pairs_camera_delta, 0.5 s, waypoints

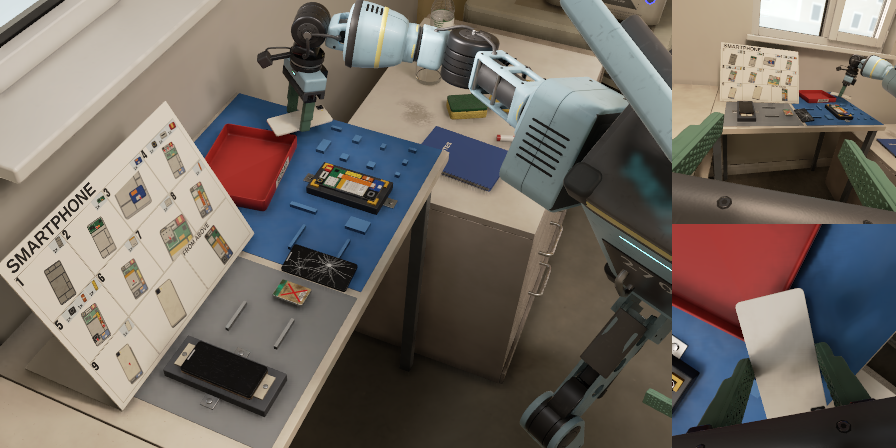R -78 -225 1672, -15 75 64, -42 -64 65, 60. L 346 241 929, -77 -40 50, 64 -48 60, 110. Base. Camera 1081, -1 -71 -71

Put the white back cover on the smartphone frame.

R: position x=+26 y=+32 z=-33 rotation rx=-0.6 ry=-23.6 rz=-23.2 grip=-2 | L: position x=+0 y=+0 z=+0 | base forward=+0 left=+0 turn_left=+0.0
